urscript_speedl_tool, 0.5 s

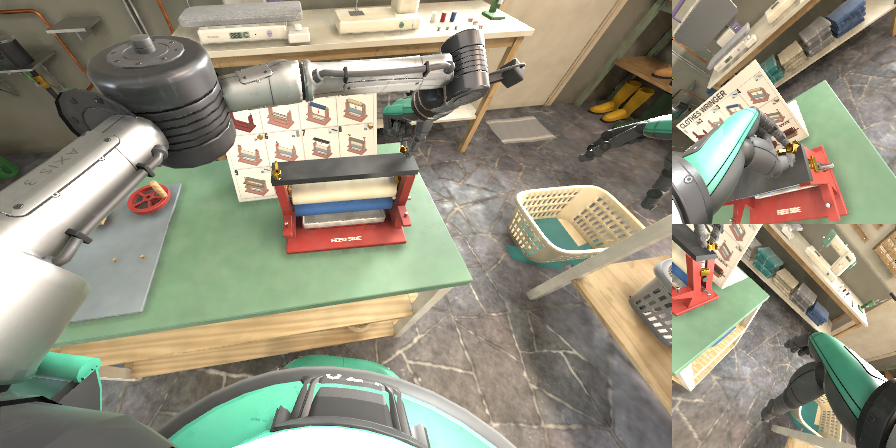R 479 294 303, -1 100 0, -26 0 97, 96, tips 15 -12 123, 21 106 124, 4 106 125, -13 107 122, -28 104 102. L 147 328 432, 3 100 1, 27 0 -96, 4, tips 15 -32 124, 16 -59 126, 7 -44 64, -10 -42 58, -21 -41 52. Base. Head 6 50. Camera 547, -1 82 58, 100 1 0

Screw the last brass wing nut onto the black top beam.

speedl(in_tool([0.000, 0.000, 0.000, 0.00, 0.00, 0.00]), a=5) # right
rq_move(0) # right
set_thumb([0.000, 0.000, 0.000]) # right
set_index([0.000, 0.000, 0.000]) # right
set_middle([0.000, 0.000, 0.000]) # right
set_ring([0.000, 0.000, 0.000]) # right
set_little([0.000, 0.000, 0.000]) # right
speedl(in_tool([0.002, -0.005, 0.000, -0.02, 0.00, 0.68]), a=5) # left
rq_move(255) # left
set_thumb([0.000, 0.000, 0.000]) # left
set_index([0.000, 0.000, 0.000]) # left
set_middle([0.000, 0.001, 0.003]) # left
set_ring([0.000, 0.000, 0.000]) # left
set_little([-0.001, 0.000, 0.002]) # left
set_base([0.000, 0.000, 0.000])
set_head([0.00, 0.00])
